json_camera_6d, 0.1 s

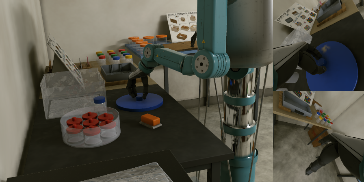R 382 -265 1794, 6 95 31, -83 -12 55, 96, tips 15 -12 123, 21 106 124, 4 106 125. L 11 18 1330, 7 95 30, 77 14 -62, 37, tips 15 -20 124, 23 -72 126, 7 -72 126. Base. Camera 1262, -6 -95 -31
{"right": {"position": [0.382, -0.265, 1.794], "rotation": [-0.557, 0.289, -0.778, -0.828, -0.121, 0.548], "gripper": 0.096, "thumb": [0.015, -0.012, 0.123], "index": [0.021, 0.106, 0.124], "middle": [0.004, 0.106, 0.125]}, "left": {"position": [0.011, 0.018, 1.330], "rotation": [0.631, -0.273, 0.726, 0.773, 0.140, -0.619], "gripper": 0.037, "thumb": [0.015, -0.020, 0.124], "index": [0.023, -0.072, 0.126], "middle": [0.007, -0.072, 0.126]}, "base": [0.000, 0.000, 0.000]}

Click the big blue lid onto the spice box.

{"right": {"position": [0.382, -0.265, 1.794], "rotation": [-0.557, 0.289, -0.778, -0.828, -0.121, 0.548], "gripper": 0.096, "thumb": [0.015, -0.012, 0.123], "index": [0.021, 0.106, 0.124], "middle": [0.004, 0.106, 0.125]}, "left": {"position": [0.012, 0.026, 1.333], "rotation": [0.633, -0.276, 0.723, 0.771, 0.142, -0.621], "gripper": 0.028, "thumb": [0.015, -0.023, 0.124], "index": [0.023, -0.066, 0.126], "middle": [0.007, -0.066, 0.126]}, "base": [0.000, 0.000, 0.000]}
